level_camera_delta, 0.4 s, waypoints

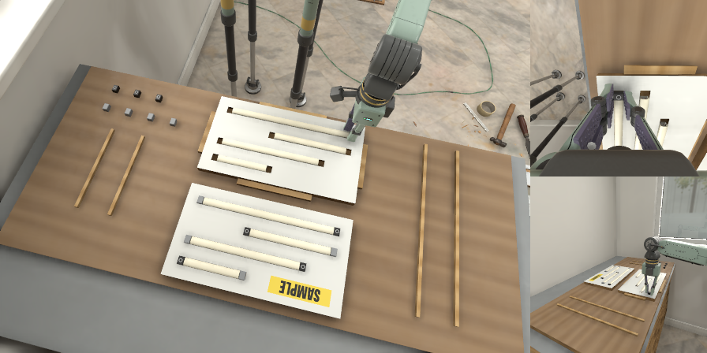R 237 677 394, 0 100 0, -23 0 -97, 16. Base. Camera 737, 3 93 37, 100 -3 0

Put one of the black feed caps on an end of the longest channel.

R500505500500500500484 B500500500
